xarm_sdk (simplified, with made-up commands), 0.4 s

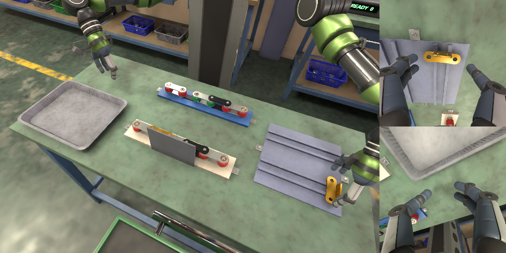R 308 -361 960, 0 0 -100, -57 -82 0, 44, tips 0 -31 145, 12 30 147, -12 30 147. L 584 424 898, -2 0 -100, 96 -29 -1, 95, tips 0 56 145, 12 -55 147, -12 -55 147. Base. Camera 884 43 1439, -62 -9 -78, -18 98 2
right.set_servo_cartesian([307.7, -360.5, 959.7, 179.9, 0.0, -34.9])
right.set_gripper_position(293)
right.move_thumb(0.0, -30.6, 145.0)
right.move_index(11.5, 30.4, 147.0)
right.move_middle(-11.5, 29.6, 146.5)
left.set_servo_cartesian([584.4, 423.7, 898.3, -179.2, 0.3, 73.4])
left.set_gripper_position(638)
left.move_thumb(0.0, 56.3, 145.2)
left.move_index(11.5, -55.5, 146.8)
left.move_middle(-11.5, -55.3, 146.6)
base.move(0.0, 0.0, 0.0)

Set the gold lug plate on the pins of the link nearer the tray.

right.set_servo_cartesian([307.9, -360.5, 959.6, 179.9, 0.0, -34.9])
right.set_gripper_position(294)
right.move_thumb(0.0, -30.7, 145.0)
right.move_index(11.5, 30.5, 146.9)
right.move_middle(-11.5, 29.7, 146.5)
left.set_servo_cartesian([584.9, 425.4, 869.5, -179.0, -0.4, 73.4])
left.set_gripper_position(634)
left.move_thumb(0.0, 56.0, 145.2)
left.move_index(11.5, -55.1, 146.9)
left.move_middle(-11.5, -55.4, 146.7)
base.move(-0.1, -0.1, 0.0)
